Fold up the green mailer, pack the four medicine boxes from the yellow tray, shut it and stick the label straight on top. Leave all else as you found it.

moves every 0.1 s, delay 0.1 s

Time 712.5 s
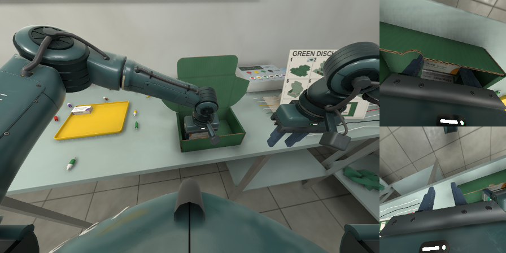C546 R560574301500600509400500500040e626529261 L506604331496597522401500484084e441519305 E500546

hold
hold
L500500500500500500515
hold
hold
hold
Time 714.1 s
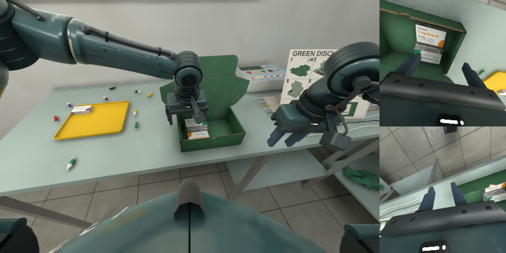C546 R560574301500600509400500500040e626529261 L491582334496596526401500484102e424506300 E500546

L447500511504500501500
L447500512504500501500e460502481
L447501513504500501500e462502479
L448501514505500501500e464505478
L449502514505500501500e466508477
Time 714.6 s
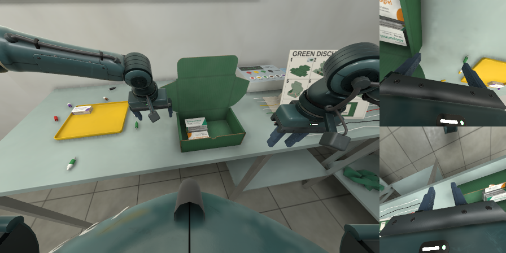C546 R560574301500600509400500500040e626529261 L461583341495594534401501484102e400508290 E500546

L449502515504500501500e469510477
L449502517504500501500e472512478
L449502518505500501500e474511477
L449503518505500501500e475519478
L449503518504500501500e478522480
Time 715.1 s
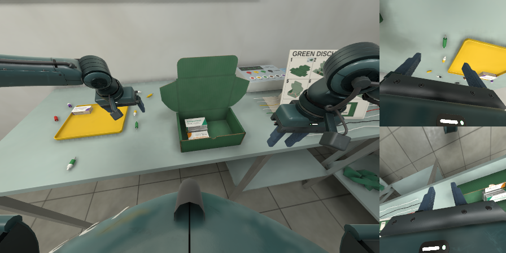C546 R560574301500600509400500500040e626529261 L433584349494591542401501485102e383513277 E500546

L449504518504500501500e482517481
L449503518505500501500e487511484
L449503518505500501500e489509485
L449503518505500501500e492509489
L450503518505500501500e494508492
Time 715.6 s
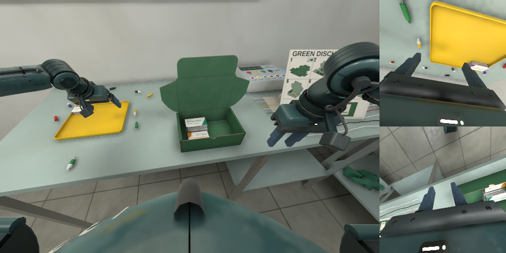C546 R560574301500600509400500500040e626529261 L404586359493587549401500485102e373522267 E500546

L450503518505500501500
L449502518505500501500
L449502518504500501500
L449503518504500501500
L450503518505500501500
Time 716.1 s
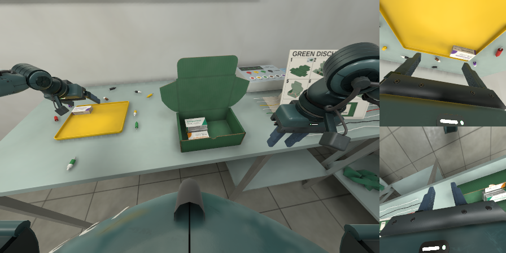C546 R560574301500600509400500500040e626529261 L376588369492582556401500486102e371527264 E500546

L458502515505500501500e504507510
L478501508e503503506
Le501500502
L500499500
hold
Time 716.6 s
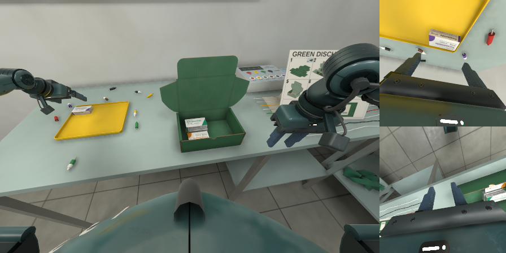C546 R560574301500600509400500500040e626529261 L359589374491579561401500486102e373530268 E500546

L500500500
L501506501500500500497
L503521503
L504532505500500500497
L502531506500500500497
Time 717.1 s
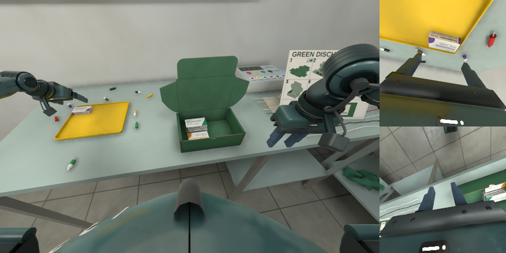C546 R560574301500600509400500500040e626529261 L359593375491579561401500486099e373532269 E500546

L500522505500500500497
L500511503500500500497
L500503501500500500497
L500500500500500500497
L500500499500500500497
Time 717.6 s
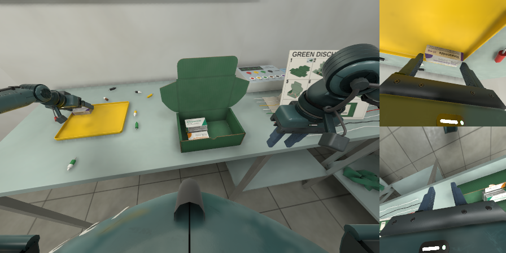C546 R560574301500600509400500500040e626529261 L360603377491579561401500486091e376536273 E500546

L500500499500500500497
L500500500500500500497
L500500500500500500497
L500500500500500500497
L500500500500500500497
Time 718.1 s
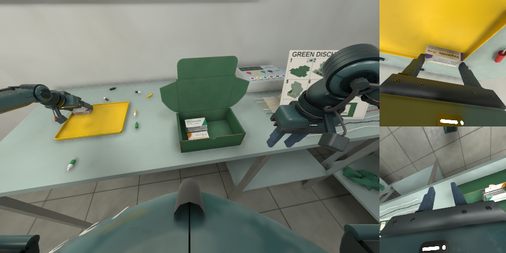C546 R560574301500600509400500500040e626529261 L360603377491579561401500486084e376536273 E500546

L500500500500500500497
L500500500500500500497
hold
L500500500500500500497
hold
L500485500
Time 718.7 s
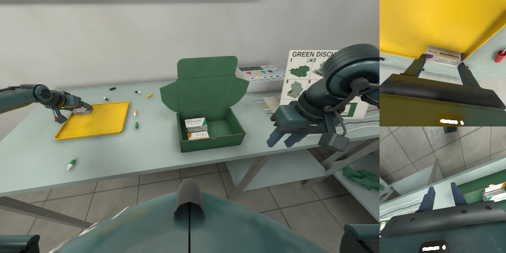C546 R560574301500600509400500500040e626529261 L360603377491579561401500486079e376536273 E500546

L501462500e497481493
L507448497
L515449493
L528462487
L540477482
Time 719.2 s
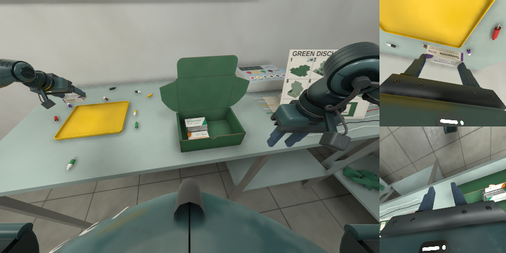C546 R560574301500600509400500500040e626529261 L364581375491579561401500486079e373527268 E500546

L547486479
L550491478e496492489
L551493478
L551493478499500499500
L551493478
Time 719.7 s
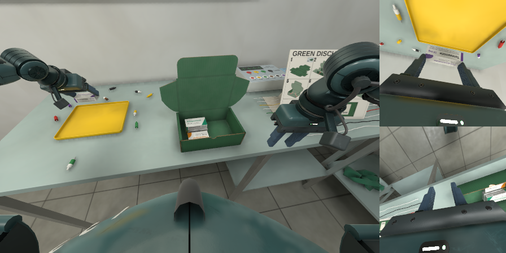C546 R560574301500600509400500500040e626529261 L391574363491579561401500486079e370522260 E500546

L551494478499500500500
L550494478e506489508
L550493478e508487511
L550493478e511487515
L551494479e515485519
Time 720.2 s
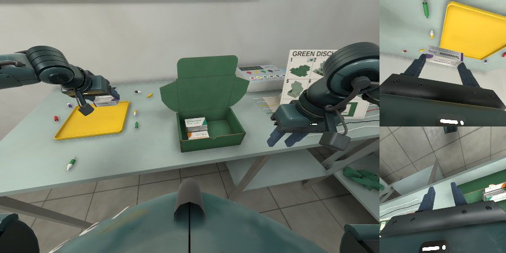C546 R560574301500600509400500500040e626529261 L419570351491579561401500485079e372518262 E500546

L551496480e519484523
L552498481500499500500e524483527
L553501484e529484531
L553504487e535486533
L553507488e540489534
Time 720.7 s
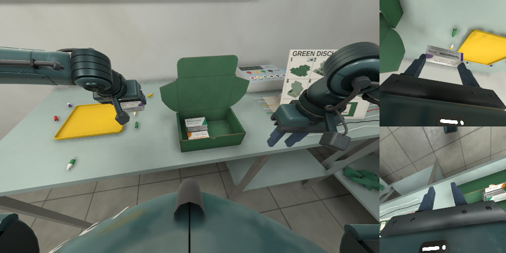C546 R560574301500600509400500500040e626529261 L448568341490578561401500484079e384509276 E500546

L554509490e545491533
L554510492499500499500e549494531
L554511493e551498528
L553512494500500500500e552502525
L553512494e554505521
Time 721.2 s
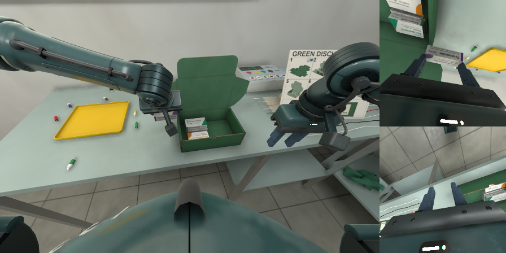C546 R560574301500600509400500500040e626529261 L478574336490579560401500484079e410505294 E500546

L553513494e554507516
L553514493e553510512
L541524494e544517510
L525539497e531523509
L510541500
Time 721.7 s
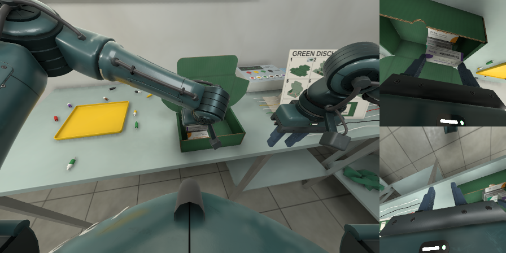C546 R560574301500600509400500500040e626529261 L504585333490579561401500484079e439510303 E500546

L503531500
L500518500
hold
L500501500
hold
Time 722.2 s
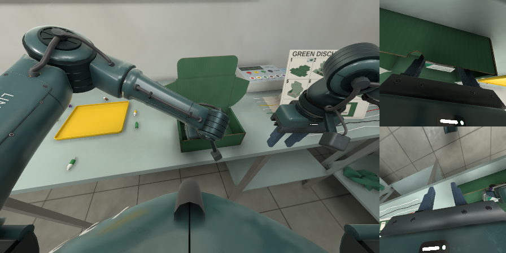C546 R560574301500600509400500500040e626529261 L506597333490579561401500484079e444519305 E500546

L500500500500500500515
hold
hold
hold
hold
L500494500
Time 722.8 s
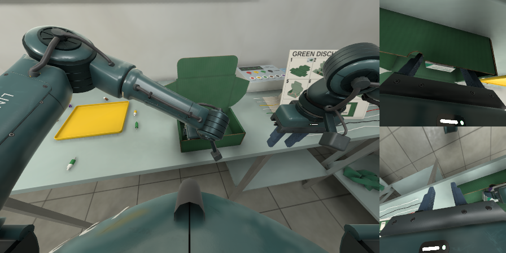C546 R560574301500600509400500500040e626529261 L506597333490579561401500484094e444519305 E500546

L500486500500500500460
L494474497498500500460e489483496
L486464494496500500460e478475493
L473467488494501499460e464477491
L459482482491503499468e450487490
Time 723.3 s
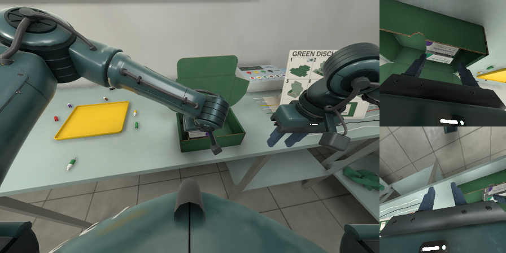C546 R560574301500600509400500500040e626529261 L503586332490580559401500484072e439512304 E500546

L452492479489503499500e443493487
L450494478488503499500
L450494477488503500500
L449495477488503500500
L449495477488503499500
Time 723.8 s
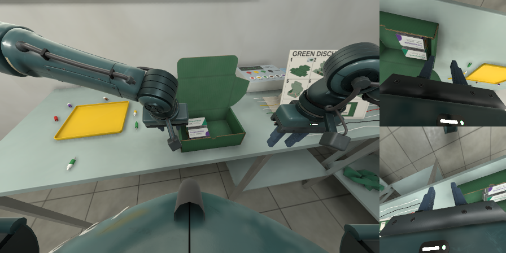C546 R560574301500600509400500500040e626529261 L478579321495591542401499490040e408508295 E500546

L450494477488503499500e447506461
L450494477488503500500
L449494477488503500500
L449494477487503500500
L449494477487503500500
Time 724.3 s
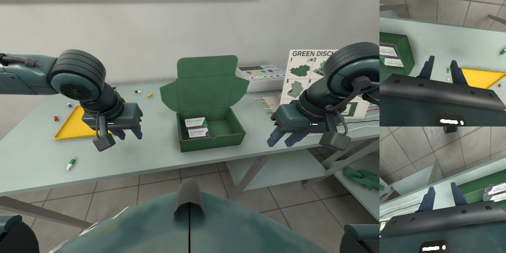C546 R560574301500600509400500500040e626529261 L450575308499598521400500496040e379514273 E500546

L463495483491502500500
L484498492
hold
L500501501
hold
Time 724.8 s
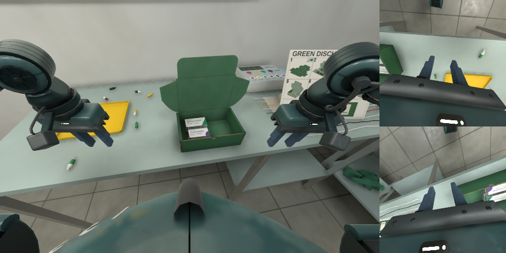C546 R560574301500600509400500500040e626529261 L435573300500600509400500499040e370520258 E500546

hold
hold
L499500501
hold
hold
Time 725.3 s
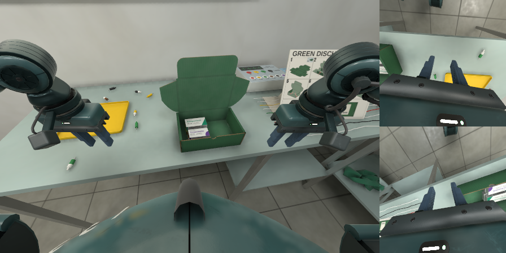C546 R560574301500600509400500500040e626529261 L435573301500600509400500499040e370520258 E500546

hold
B501498500
B502492500
B503484500
L501500500 B505477499
B506472499
